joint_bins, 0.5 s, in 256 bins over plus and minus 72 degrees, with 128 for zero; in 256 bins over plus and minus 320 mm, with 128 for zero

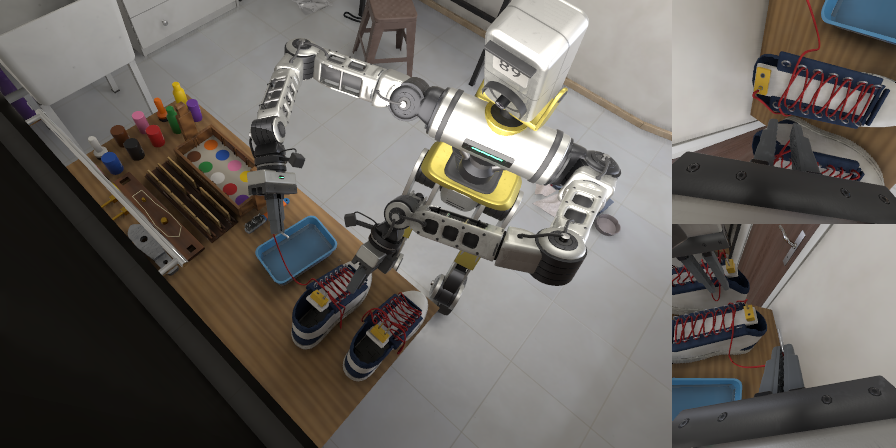R joints 26 89 -19 111 115 -39 -79, 491 -325 1067, 70 53 -47, 66 -24 71, 3. L joints 103 -4 -101 87 67 -73 -4, 486 -128 976, 59 -12 -80, -78 17 -60, 18. Torso joints 374. Base. Camera 824 -43 1859, -45 -20 -87, -49 87 5

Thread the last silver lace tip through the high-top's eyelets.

127 105 114 131 90 120 146 0 121 113 129 104 127 135 119 65 128 128 128 128
